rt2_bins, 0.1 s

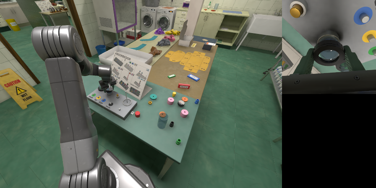R 488 -427 85, 29 -11 -95, 36 93 0, 56. Base. Head -52 45. Camera -119 -66 696, 43 -56 -71, -79 -62 0

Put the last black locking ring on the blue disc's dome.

0 129 128 126 128 128 128 146 128 128 128 128 128
